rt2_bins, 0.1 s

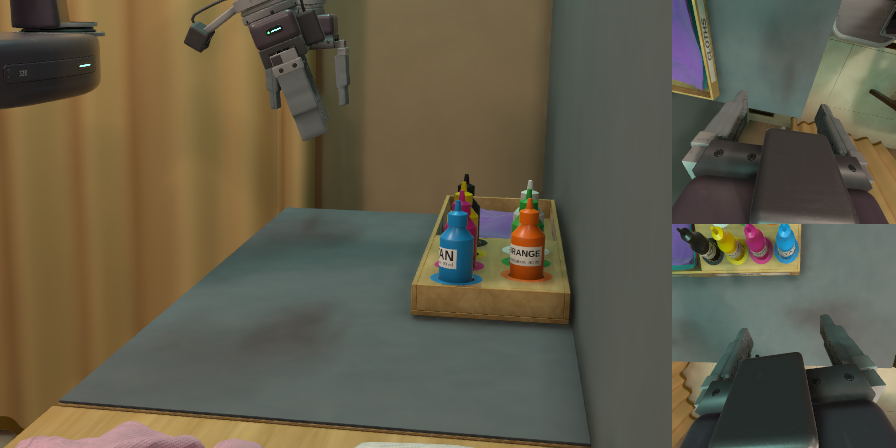R 498 -102 212, 36 7 -93, 18 -98 -1, 94. L 410 295 200, 8 0 -100, -100 -1 -8, 94. Base. Camera 724 -1203 337, -17 96 -21, 98 18 1

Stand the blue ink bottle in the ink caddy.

1 128 128 128 128 128 128 0 128 128 128 128 128 128 0 128 128 128
